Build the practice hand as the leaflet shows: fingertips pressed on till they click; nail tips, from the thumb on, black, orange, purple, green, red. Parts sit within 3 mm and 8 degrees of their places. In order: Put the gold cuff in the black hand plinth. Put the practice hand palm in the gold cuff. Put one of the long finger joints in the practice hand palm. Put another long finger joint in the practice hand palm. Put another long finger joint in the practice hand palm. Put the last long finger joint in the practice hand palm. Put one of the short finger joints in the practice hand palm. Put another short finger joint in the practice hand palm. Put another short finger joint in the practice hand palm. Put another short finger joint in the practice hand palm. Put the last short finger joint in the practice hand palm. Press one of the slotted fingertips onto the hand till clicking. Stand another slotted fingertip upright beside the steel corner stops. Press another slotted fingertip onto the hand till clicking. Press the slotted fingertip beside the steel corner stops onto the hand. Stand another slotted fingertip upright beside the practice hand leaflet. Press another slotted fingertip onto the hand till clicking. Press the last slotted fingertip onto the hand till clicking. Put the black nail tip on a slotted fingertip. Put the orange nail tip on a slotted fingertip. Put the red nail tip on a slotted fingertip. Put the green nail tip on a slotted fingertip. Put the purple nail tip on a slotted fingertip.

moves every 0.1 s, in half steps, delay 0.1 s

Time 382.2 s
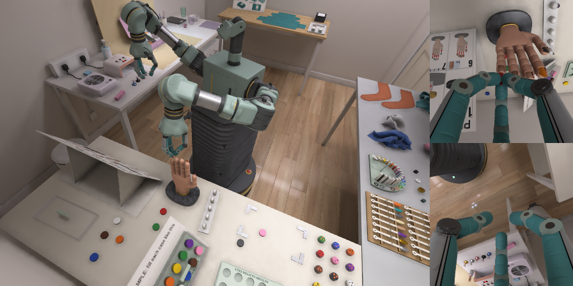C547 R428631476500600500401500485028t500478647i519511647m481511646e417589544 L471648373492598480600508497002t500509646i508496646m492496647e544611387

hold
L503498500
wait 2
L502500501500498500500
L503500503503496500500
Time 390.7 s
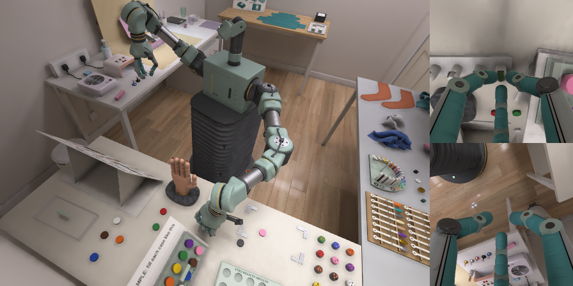C547 R428631476500600500401500485028t500478647i519511647m481511646e417589544 L504699329480598506525511404013t500515647i513493647m487493647e566642375

hold
hold
Lt500496500i496502500m504502500
Lt500495500i495503500m505503500
Lt500495500i495503500
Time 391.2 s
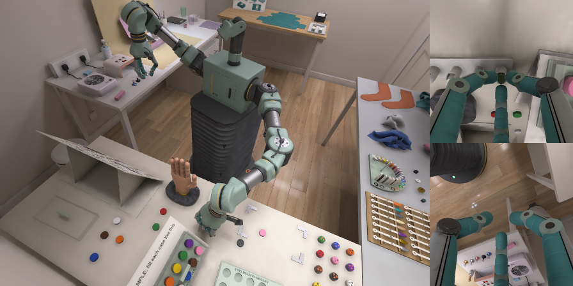C547 R428631476500600500401500485028t500478647i519511647m481511646e417589544 L504699329480598506525511404012t500515647i512493647m488493647e567642375

Lt500495500i494503499m501501499
Lt500495500i496502499m500500499
Lt500499499i497501498m503502498
Lm504502499
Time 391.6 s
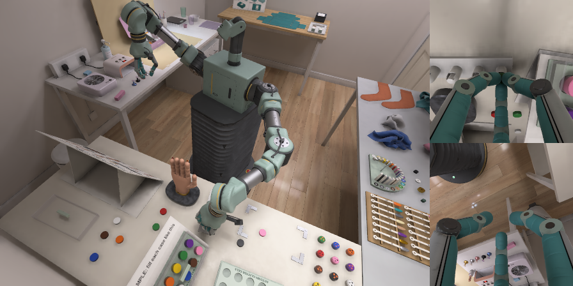C547 R428631476500600500401500485028t500478647i519511647m481511646e417589544 L504699329480598506525511404004t500509647i508496648m490494647e567642375

L500494503
L500492503498500499500i498501499m503502499
L500492503497500492500
L499492502495500485500
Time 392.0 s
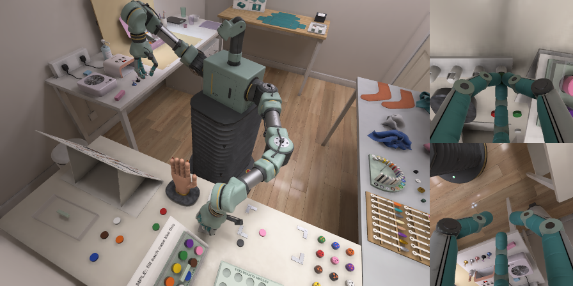C547 R428631476500600500401500485028t500478647i519511647m481511646e417589544 L504699329480598506525511404003t500510646i508496647m492495647e567642375

L497494503494500479500m502501499
L497492503494500479500
L499488504496500483500
L500482503
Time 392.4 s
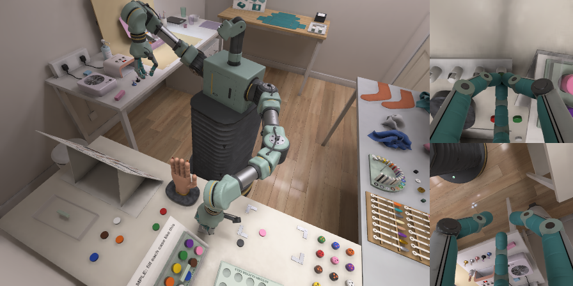C547 R428631476500600500401500485028t500478647i519511647m481511646e417589544 L504698329489599503526506404002t500510646i507496647m492496646e562640376

L502478501
L502472501
L502474504
L502478504
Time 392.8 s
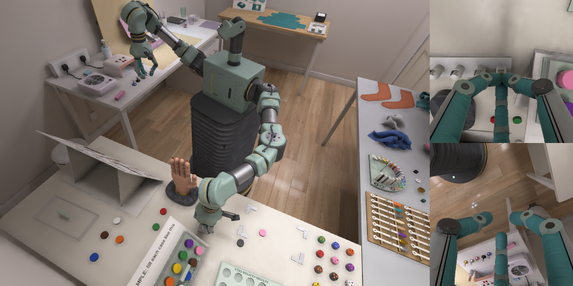C547 R428631476500600500401500485028t500478647i519511647m481511646e417589544 L504695329494600502526504403002t500510646i507496647m492496646e559637376

hold
hold
hold
hold
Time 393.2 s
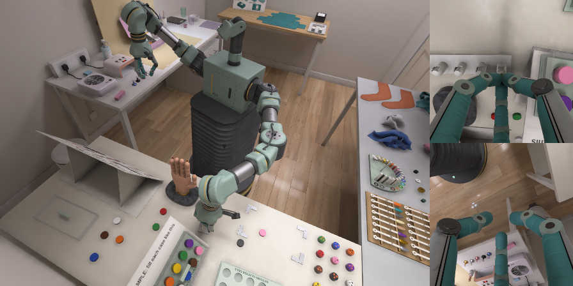C547 R428631476500600500401500485028t500478647i519511647m481511646e417589544 L504693329494600502526504403002t500510646i507496646m492496646e559636376

L502478504
L500458506499496502500
L494430510499482502500
L483412517499468502500
L463404524502454501500
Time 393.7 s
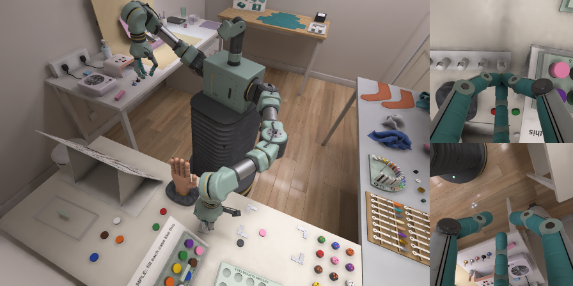C547 R428631476500600500401500485028t500478647i519511647m481511646e417589544 L504688329493600501529503404002t500510646i507496646m492496646e560633377

L444406531502444501500
L429414536502434501500
L421420543499428502500
L422424551499422502500
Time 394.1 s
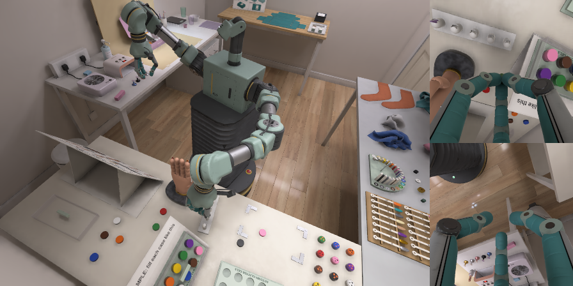C547 R428631476500600500401500485028t500478647i519511647m481511646e417589544 L496673333492600500555504417002t500510646i507496646m492496646e553625379

L428426559499420502500
L437424567499418502500
L447424576499418502500
L458422583499418502500
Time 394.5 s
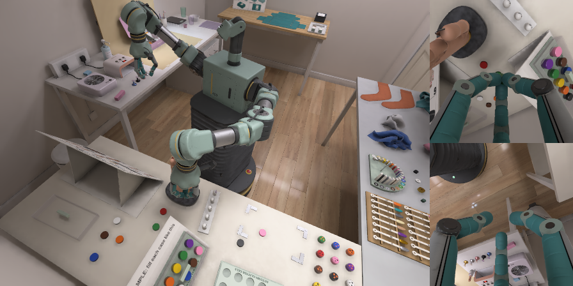C547 R428631476500600500401500485028t500478647i519511647m481511646e417589544 L483661341493600496586504448002t500510646i507496646m492496646e544618384

L468424589499422502500
L478426592499426502500
L487430595499432502500
L495440591499442502500
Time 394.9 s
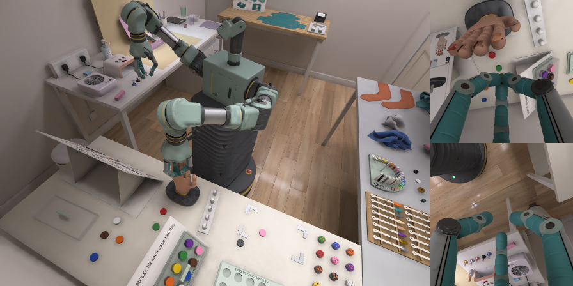C547 R428631476500600500401500485028t500478647i519511647m481511646e417589544 L477649355495600492599504490002t500510646i507496646m492496646e542611388

L500454582499454502500
L503480561500468500500
L503502539502478501500
L503512521
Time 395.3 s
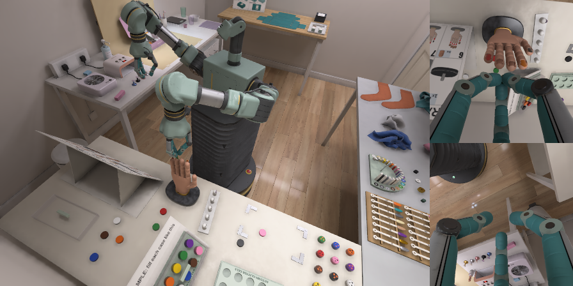C547 R428631476501600500401500485028t500478647i519511647m481511646e417589544 L476641368497599489598505519001t500510646i507496646m493496646e542605390

hold
hold
hold
hold
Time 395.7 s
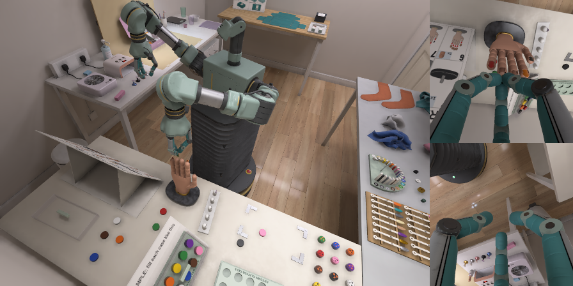C547 R428631476501600500401500485028t500478647i519511647m481511646e417589544 L476643371497599490597505524001t500510646i507496646m493496646e543606389

hold
hold
L504498498
L504500498
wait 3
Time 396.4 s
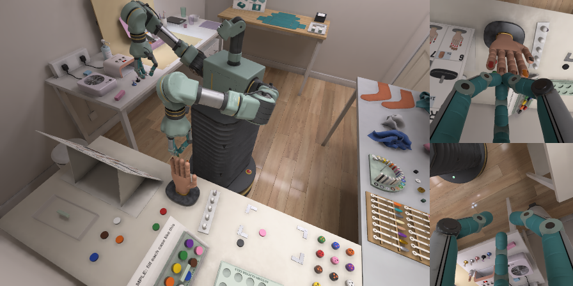C547 R428631476500600500401500485028t500478647i519511647m481511646e417589544 L476643371497599490597505524001t500510646i507496646m493496646e543607389

L503498503493494499500e496508499
L502498504486488501500
L502500507482484500500
L500500506480484501500
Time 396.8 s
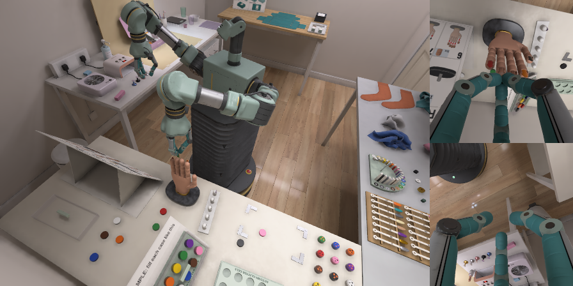C547 R428631476500600500401500485028t500478647i519511647m481511646e417589544 L476643371498599486596506527001t500510646i507496646m493496646e543607389

L502500504486488501500
hold
L504500501
hold
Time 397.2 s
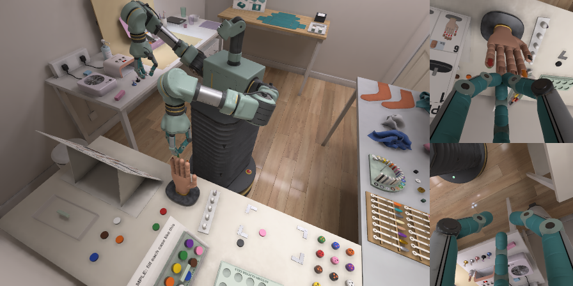C547 R428631476501600500401500485028t500478647i519511647m481511646e417589544 L476643371499598478594509533001t500510646i507496646m493496646e544607388

L503502500
L502502501
L502504501
L501504498
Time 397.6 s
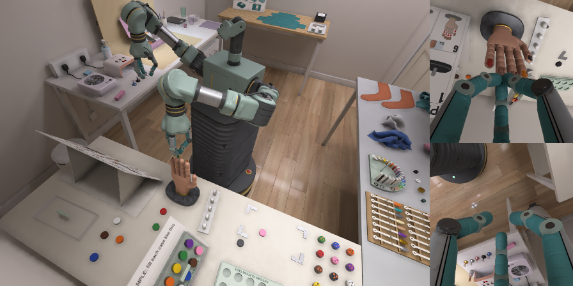C547 R428631476501600500401500485028t500478647i519511647m481511646e417589544 L476644371499598478594509533001t500510646i507496646m493496646e544608388

L501504498
L503504497
L503504500m501501500
L503506500
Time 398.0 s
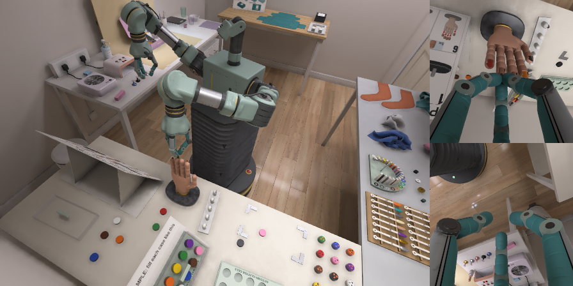C547 R428631476500600500401500485028t500478647i519511647m481511646e417589544 L475645371499598478594509533001t500510646i507496646m493496646e544608388

L503508500
L503508500
hold
hold
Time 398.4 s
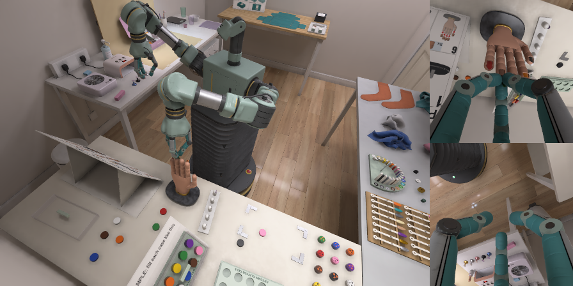C547 R428631476501600500401500485028t500478647i519511647m481511646e417589544 L475646370499598478594509533001t500510646i507496646m493496647e544609387

hold
L503490503
L503482503
L503476503
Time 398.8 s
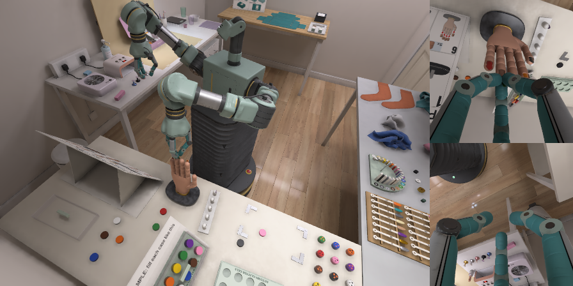C547 R428631476500600500401500485028t500478647i519511647m481511646e417589544 L476646370499598478594509533001t500510646i507496646m493496647e544609387

L503476503
Lm501501499
hold
hold
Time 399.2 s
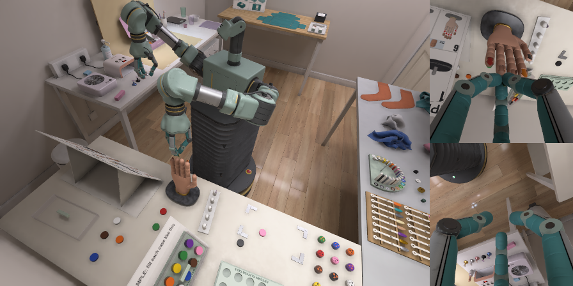C547 R428631476500600500401500485028t500478647i519511647m481511646e417589544 L476643371499598478594509533001t500510646i507496646m493496647e543607389

hold
L511488494503512500500
L523480483508526499500
L542482467514550496500
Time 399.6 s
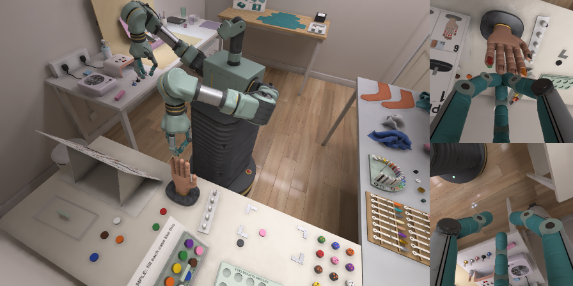C547 R428631476501600500401500485028t500478647i519511647m481511646e417589544 L476642370498598479595508530001t500510646i507496646m493496646e544607389

L557494452519570493500
L563506446522584490500
L563514446523590488500
L556518450522592484500
